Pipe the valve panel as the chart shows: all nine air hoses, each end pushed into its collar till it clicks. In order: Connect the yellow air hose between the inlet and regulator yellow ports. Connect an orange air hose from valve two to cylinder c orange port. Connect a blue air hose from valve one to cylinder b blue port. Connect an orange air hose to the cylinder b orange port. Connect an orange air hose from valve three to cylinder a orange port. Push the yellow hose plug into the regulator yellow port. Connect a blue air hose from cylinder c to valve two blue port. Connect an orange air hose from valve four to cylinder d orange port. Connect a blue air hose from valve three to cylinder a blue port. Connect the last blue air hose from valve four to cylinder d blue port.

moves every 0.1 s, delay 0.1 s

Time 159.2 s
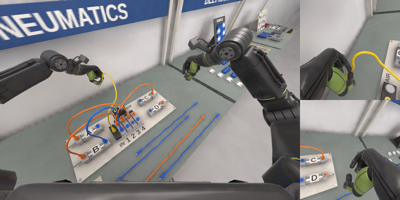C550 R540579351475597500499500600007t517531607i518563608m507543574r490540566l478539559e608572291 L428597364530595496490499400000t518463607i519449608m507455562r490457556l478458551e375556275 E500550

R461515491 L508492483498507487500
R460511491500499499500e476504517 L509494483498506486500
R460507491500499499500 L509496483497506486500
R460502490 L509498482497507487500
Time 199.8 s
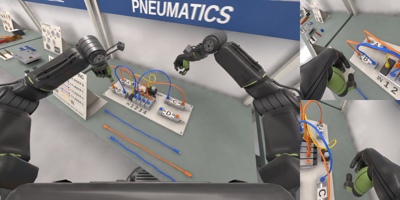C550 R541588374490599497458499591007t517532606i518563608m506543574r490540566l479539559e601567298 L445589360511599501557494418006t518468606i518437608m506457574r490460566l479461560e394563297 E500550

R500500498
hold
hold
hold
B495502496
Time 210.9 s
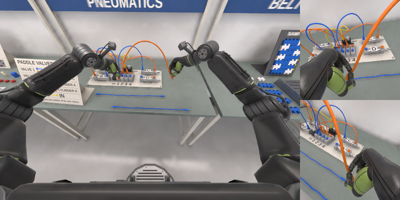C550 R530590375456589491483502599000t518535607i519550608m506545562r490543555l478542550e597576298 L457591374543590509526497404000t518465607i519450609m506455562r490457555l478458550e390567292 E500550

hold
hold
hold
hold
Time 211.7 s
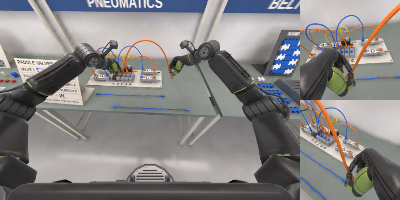C550 R529590375455589490483502599000t518535607i519550608m506545562r490543555l478542550e597576299 L457590375544589510527497404000t518465607i519450609m506455562r490457555l478458550e390567293 E500550

B516496510
B527493518
B537491524
B543489528
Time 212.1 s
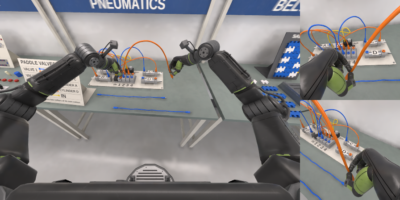C550 R530590376455589491483502599000t518535607i519550608m506545562r490543555l478542550e597576301 L458590376544589510527498404000t518465607i519450609m506455562r490457555l478458550e391568295 E500550

B547488530
B548488531
B546488530
B541490527
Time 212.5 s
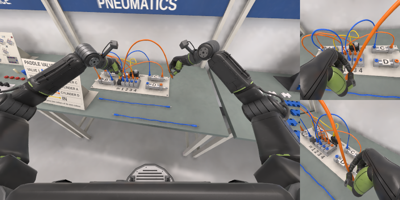C551 R529591375455589490483502599000t518535607i519550608m506545562r490543555l478542550e597576298 L457591375544589510527497404000t518465607i519450609m506455562r490457555l478458550e390567292 E500550

B534492522
B525494516
B514496509
hold
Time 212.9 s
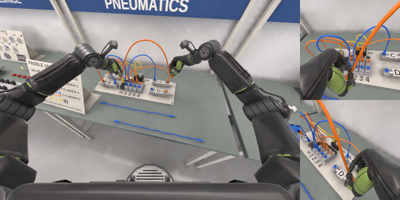C551 R529590374455589490483502598000t518535607i519550608m506545562r490543555l478542550e598575297 L457591374544589510527497404000t518465607i519450609m506455562r490457555l478458550e390567291 E500550

hold
hold
hold
hold
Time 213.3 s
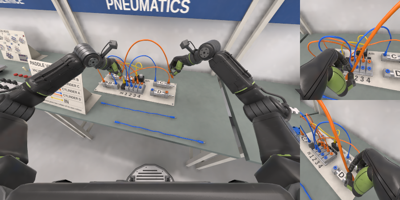C550 R530590375455589491483502599000t518535607i519550608m506545562r490543555l478542550e598576299 L457590374544589510527498404000t518465607i519450609m506455562r490457555l478458550e390567293 E500550

hold
hold
hold
hold
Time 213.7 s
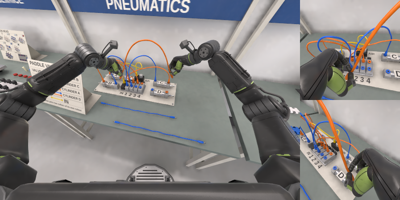C551 R529590375455589490483502599000t518535607i519550608m506545562r490543555l478542550e597576298 L458590374544589510527497404000t518465607i519450609m506455562r490457555l478458550e390567292 E500550

hold
hold
hold
R500501502500499503500 L509502501501498498500
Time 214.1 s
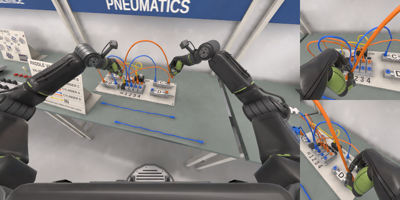C550 R529590375455589490483502599000t518535607i519550608m506545562r490543555l478542550e597576299 L457590375544589510527497404000t518465607i519450609m506455562r490457555l478458550e390567293 E500550

R501504504499497505500 L517505502502495495500
R502507505499495508500 L525509503503493492500
R502509507499495510500 L530512504504491491500
R503513508498494511500 L534515505505490490500
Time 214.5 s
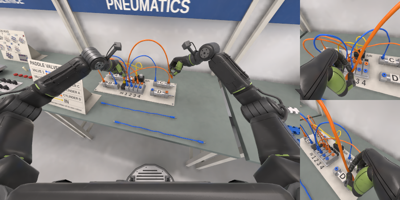C550 R530592377448584487478501597000t518535607i519550608m506545562r490543555l478542550e596579298 L465593377550585516535498406000t518465607i519450609m506455562r490457555l478458550e395572295 E500550

R503515508497494513500 L535517506506489489500
R502517507497494514500 L533518506507488488500
R501517506497494513500 L530518506507489488500e523525505
R500518505497494511500 L523518505507490490500e520523502
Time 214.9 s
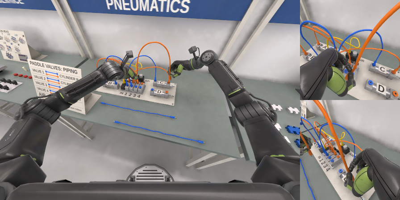C550 R530599381435572478469501595000t518535607i519550608m506545562r490543555l478542550e591585299 L480601380559574533549499413000t518465607i519450609m506455562r490457555l478458550e404583298 E500550

R500520503497495510500t501515491i503485489l500500501 L516518503507491491500e517523499
R499521500497497507500t502518490i504484488r500500501 L510515501505494493500
R498518499498499504500t502520488i504482485 L504512500503496496500
R498510498i504482486 L500506499
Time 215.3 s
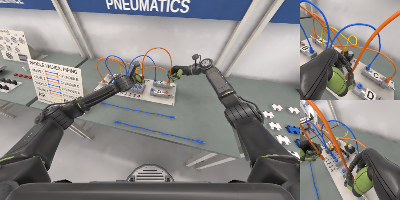C550 R530608382427562471463500593000t518535607i519550608m506545563r490543556l478542551e586588300 L486608382562564545558500419000t518465607i519450609m506455562r490457555l478458550e409591297 E500550

R499503498t501515492i503486490m500500499r500501499l501500499
Rt501513493i503488491r500500499
hold
hold
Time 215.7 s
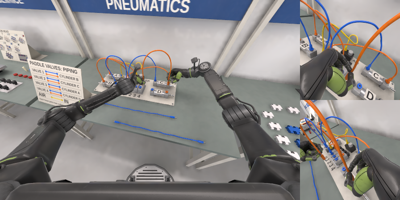C550 R529610382427562470463500593000t518535607i519550608m506545562r490543555l478542550e585589300 L486609382562563546559500420000t518465607i519450609m506455562r490457555l478458550e409592297 E500550

Rm500500501l500500501
R500497499500499500500 L499498500
L499497500
R499497499
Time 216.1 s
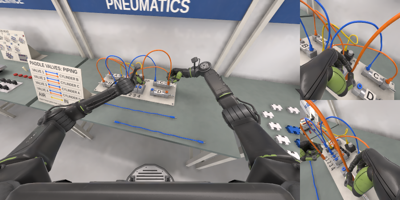C550 R530609382427562470462500593000t518535607i519551608m506545562r490543555l478542551e585588300 L486609383562563546559500420000t518465607i519450609m506455562r490457555l478458550e409591297 E500550

hold
hold
hold
R499507498502500499500
R499515498503500499500
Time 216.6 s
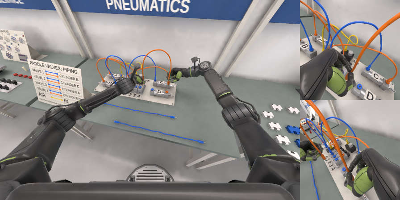C550 R530610382428562470462500592000t518535607i519551608m506545562r490543555l478542551e585589300 L486609383562563546559500420000t518465607i519450609m506455562r490457555l478458550e409591297 E500550

R498519499503500499500
R498519499504501499500
R499520498503500498500
R500517499503500498500
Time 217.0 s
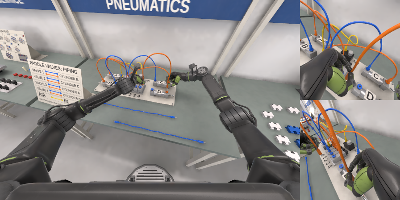C550 R529619382429565474462496592000t518535607i519550608m506545562r490543555l478542551e584593298 L486609383562563546559500420000t518465607i519450609m506455562r490457555l478458550e409591297 E500550

R499510499
hold
hold
hold
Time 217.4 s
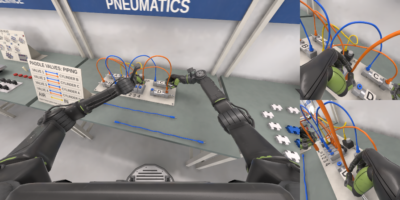C550 R529622382429566474462495592000t518535607i519550608m506545562r490543555l478542551e583594298 L486609383562563546559500420000t518465607i519450609m506455562r490457555l478458550e409591297 E500550

R500500499
R500502499499500500500
R499503499
R499504498
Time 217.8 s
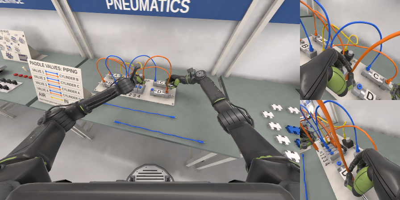C550 R529624383429566474462496592000t518535607i519550608m506545562r490543555l478542551e582594298 L486609383562563546559500420000t518465607i519450609m506455562r490457555l478458550e409591297 E500550

R499506498
R500507498
R500505498
Rt501514492i503486490
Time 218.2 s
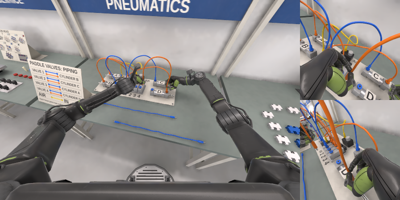C550 R529626383429566474462496592000t518535606i519551608m506545562r490543555l478542551e581594299 L486609383562563546559500420000t518465607i519450609m506455562r490457555l478458550e409591297 E500550

Rt502516491i504484489
Rt502519489i504483487
R501502499501500499500t503522486i505480484
R502504499503500494500t503524484i506478481
R503506498504501489500t503525483
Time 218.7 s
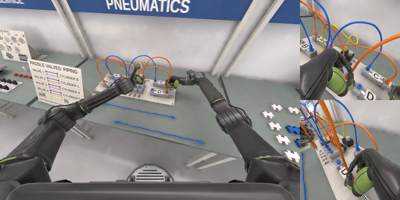C550 R529626383429566474462495592000t518535606i519550608m506545562r490543555l478542551e581594299 L486609383562563546559500420000t518465607i519450609m506455562r490457555l478458550e409591297 E500550

R502507498505501486500e510496497
R502509498506501486500
R502511498504500491500
R501513498501500496500
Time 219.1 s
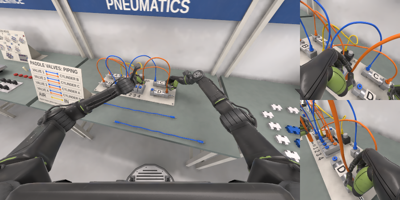C550 R530628384443580482462494592000t518536606i519550608m506545562r490543555l478542551e586593298 L486609383562563546559500420000t518465607i519450609m506455562r490457555l478458550e409591298 E500550

R501512498
hold
hold
hold
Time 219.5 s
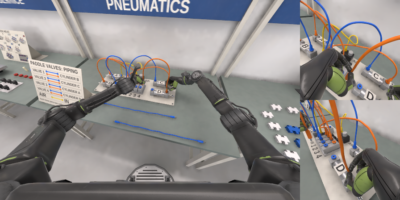C550 R530629384444581482462494592000t518536606i519550607m506545562r490543555l478542551e585593298 L486609383562563546559500420000t518465607i519450609m506455562r490457555l478458550e409591298 E500550

R500501497
R499494497
R499493497
hold
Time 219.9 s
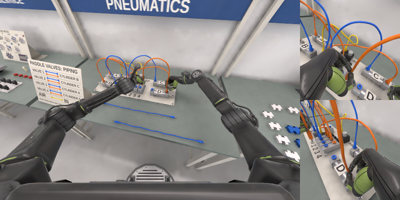C550 R530628383444581481462496592000t518536607i519550608m506545562r490543555l478542551e586593297 L486609383562563546559500420000t518465607i519450609m506455562r490457555l478458550e409591297 E500550

Rt503521486i505480484
Rt502517490i504484488m500500499l500500499
Rt502519488i504482486
Rt503521486i505481484
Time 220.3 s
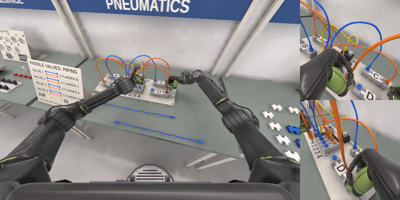C550 R530627382444581481462495592000t518536607i519550608m507545562r490543555l478542550e586593297 L486609383562563546559500420000t518465607i519450609m506455562r490457555l478458550e409591297 E500550

Rt503523485i505479482m500500501l501500500
Rt503525482i506477479 L499499499500499500500
L498499501500496500500
L497498504500493500500
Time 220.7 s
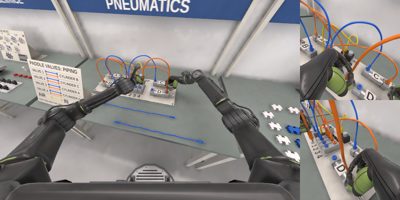C550 R530627382444581481462495592000t518536607i519550608m507545563r490543555l478542550e586593297 L486609383561563547561500421000t518465607i519450609m506455562r490457555l478458550e410592297 E500550

L496498507500489500500
L496498509500486500500
L496499511500483500500
L495498513501482500500e526499511
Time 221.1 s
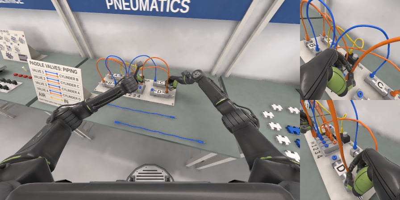C550 R530627382444581481462495592000t518536607i519550608m507545563r490543555l478542550e586593297 L484609388551564558576500434000t518465607i519450609m506455562r490457555l478458550e417593299 E500550

L495498515501481500500
L495498516500481500500
L496500517500481500500t502484491i504515489
L496499519500482500500i503514489
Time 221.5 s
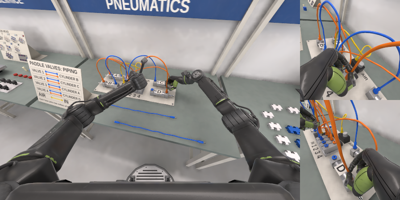C551 R530627382444581481462495592000t518536607i519550608m507545563r490543555l478542550e586593296 L481609395533563570591500458000t518464607i519450609m506455562r490457555l478458550e429592304 E500550

L498499520500484500500t501485491
L499499521500486500500t502483490i504516488
L501500520500489500500t502480488i504518486
L501500517500492500500t503478486i505519483
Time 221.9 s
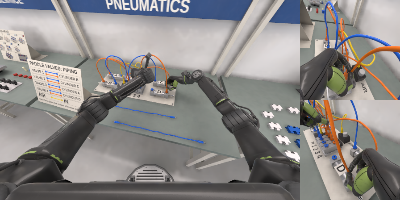C551 R530627382444581481462495592000t518536607i519550608m507545563r490543555l478542550e586593296 L481610405518564575597500477000t518464607i519450609m506455562r490457555l478458550e444587308 E500550

L500500509t503476484i505521481
Lt504475482i506523479
Lt503477484i505521481
Lt502481487i504518485m500500499r500499499
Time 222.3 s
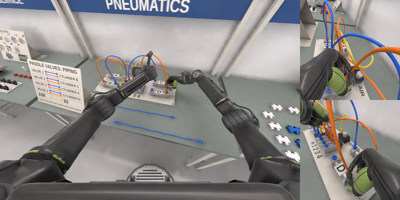C551 R530627382444581481462495592000t518536607i519550608m507545563r490543555l478542550e586593296 L481610407515564575598500481000t518464607i519450609m506455562r490457555l478458550e448586308 E500550

Lt501485491i503514489l500499499
Lt502487492i503513490
L499498497l500500501
Lm500500501r500500501
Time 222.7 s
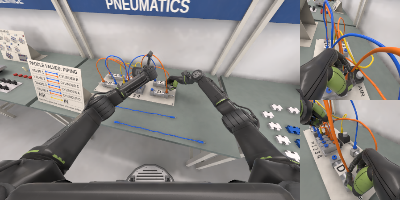C551 R530627382444581481462495592000t518536607i519550608m507545563r490543555l478542550e586593296 L481610407515564575598500480000t518464607i519450609m506455561r490457555l478457550e448586308 E500550

Lt501486492
hold
hold
L499507498501500499500
L499515498e503503498
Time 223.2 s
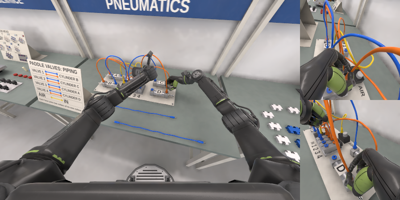C551 R530627382444581481462495592000t518536607i519550608m507545563r490543555l478542550e586593296 L481610407515564576598500480000t518464607i519450609m506455562r490457556l478458551e448586308 E500550

L499519498502500499500e504504499
L499518499502500498500
L499519498501500498500
L499517498
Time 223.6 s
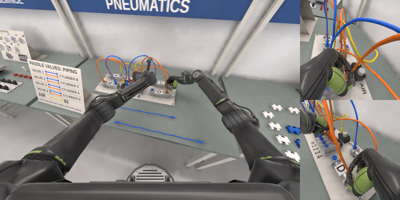C551 R530627382444581481462495592000t518536607i519550608m507545563r490543555l478542550e586593296 L481620407517562577598498481000t518464607i519450609m506455562r490457556l478458551e449589307 E500550

L498510498
hold
hold
hold
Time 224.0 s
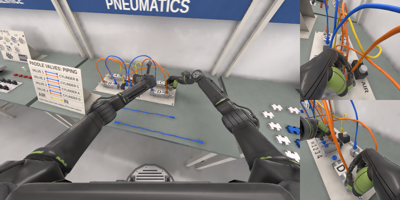C551 R530627382444581481462495592000t518536607i519550608m507545563r490543555l478542550e586593296 L481623407517561577598498481000t518464607i519450609m506455562r490457556l478458551e449590306 E500550

hold
L499501499501500499500
L499503500
L499504499
